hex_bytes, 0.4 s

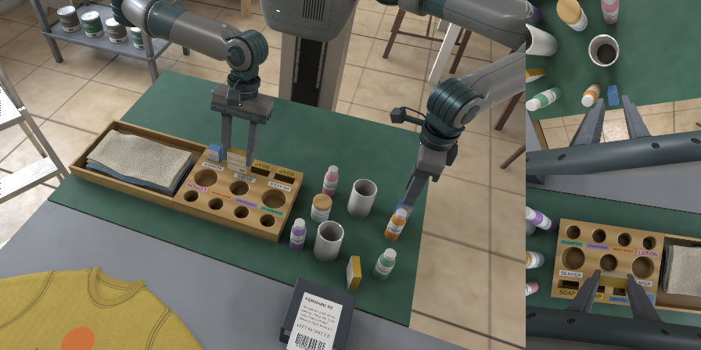R -46 700 661, -8 98 -20, -93 -1 36, 49. L 348 712 567, 0 100 0, 35 0 94, 34. Camera 1579, 1 76 65, 100 -2 0

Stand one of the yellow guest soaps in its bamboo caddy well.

6756A48838107FB7EAA2A800800800800800800BCC
